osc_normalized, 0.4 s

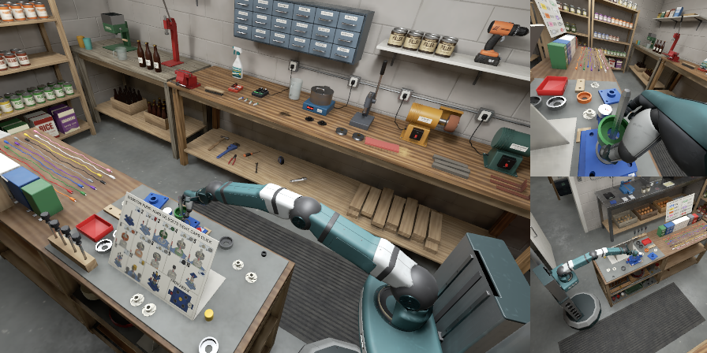R 855 -247 148, 37 29 -88, 62 -78 0, 36, tips 15 12 124, 15 82 125, 6 44 63. Base. Camera 414 505 1008, 12 -78 -61, -97 -22 9

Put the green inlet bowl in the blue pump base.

[0.000, -0.004, -0.260, 0.000, 0.000, 0.000, 0.58, 0.000, 0.000, 0.000, 0.000, 0.000, 0.000, 0.000, 0.000, 0.000, 0.000, 0.000, 0.000]
